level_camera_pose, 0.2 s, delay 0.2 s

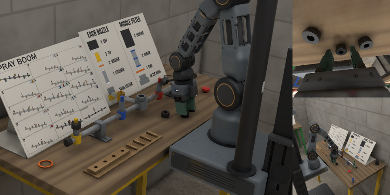R 188 767 1635, 15 98 -11, 59 0 81, 48. Base. Camera 798, 2 41 91, 100 -5 0
R547692659515598489559500581048 B500500500

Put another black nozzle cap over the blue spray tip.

R547695659514598489559500581048
